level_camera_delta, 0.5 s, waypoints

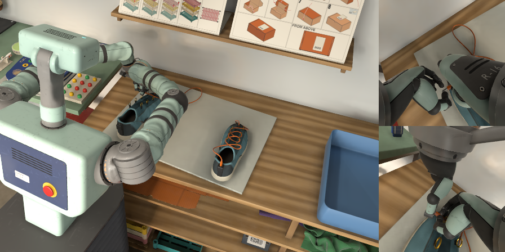R -141 1057 1280, -17 99 -2, 46 10 88, 0, tips 15 31 90, 15 45 92, 5 37 56. L -161 1056 1289, 9 81 -58, -38 -51 -77, 5, tips 15 -26 91, 16 -51 92, 5 -37 56. Base. Camera 1123, 4 70 72, 100 -5 0

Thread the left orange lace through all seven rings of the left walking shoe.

R500500500500500500501t501513493i503486490m500500500 L495494507500500500499t500500500i500499500m500501507 B500501500
